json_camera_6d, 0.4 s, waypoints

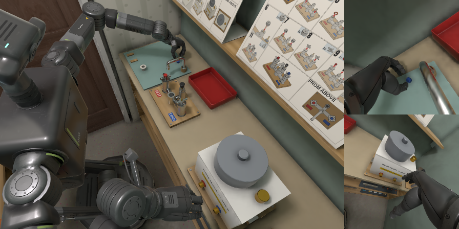R 8 246 556, 2 57 82, 99 -15 8, 96, tips 15 -12 123, 21 106 124, 4 106 125, -13 107 122, -28 104 102. L 35 -345 1180, 2 57 82, -82 48 -31, 28, tips 15 -25 124, 23 -68 126, 6 -69 125, -10 -40 66, -22 -39 59. Base. Camera 834, -2 -57 -82
{"right": {"position": [0.008, 0.246, 0.556], "rotation": [-0.169, -0.810, 0.562, 0.986, -0.148, 0.083], "gripper": 0.096, "thumb": [0.015, -0.012, 0.123], "index": [0.021, 0.106, 0.124], "middle": [0.004, 0.106, 0.125], "ring": [-0.013, 0.107, 0.122], "little": [-0.028, 0.104, 0.102]}, "left": {"position": [0.035, -0.345, 1.180], "rotation": [0.569, 0.671, -0.476, -0.822, 0.477, -0.310], "gripper": 0.028, "thumb": [0.015, -0.025, 0.124], "index": [0.023, -0.068, 0.126], "middle": [0.006, -0.069, 0.125], "ring": [-0.010, -0.040, 0.066], "little": [-0.022, -0.039, 0.059]}, "base": [0.000, 0.000, 0.000]}

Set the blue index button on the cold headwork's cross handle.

{"right": {"position": [0.008, 0.246, 0.556], "rotation": [-0.169, -0.809, 0.563, 0.986, -0.149, 0.081], "gripper": 0.096, "thumb": [0.015, -0.012, 0.123], "index": [0.021, 0.106, 0.124], "middle": [0.004, 0.106, 0.125], "ring": [-0.013, 0.107, 0.122], "little": [-0.028, 0.104, 0.102]}, "left": {"position": [0.035, -0.335, 1.195], "rotation": [0.569, 0.666, -0.482, -0.822, 0.475, -0.315], "gripper": 0.029, "thumb": [0.015, -0.025, 0.125], "index": [0.023, -0.069, 0.125], "middle": [0.006, -0.069, 0.125], "ring": [-0.010, -0.040, 0.065], "little": [-0.021, -0.040, 0.058]}, "base": [0.000, 0.000, 0.000]}
